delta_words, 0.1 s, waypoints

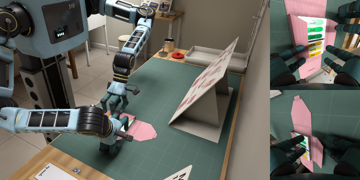R -64 531 508, 26 81 53, -36 59 -72, 48, tips 19 -32 116, 19 32 116, -19 32 116, -19 -32 116. L -98 517 617, -23 85 -47, -38 -52 -76, 47, tips 19 32 116, 19 -31 115, -19 -31 115, -19 32 115. Base. Camera 552, -1 55 84, 100 1 0

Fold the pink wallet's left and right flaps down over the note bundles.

R right 3 down 1 away 5 cw 1 close 1t500500500i500501499m500501500r500500500 L right 1 down 4 away 1 tipnear 1 cw 1 tipleft 1 open 3t500500500i500493502m500493502r500500500 B500499500
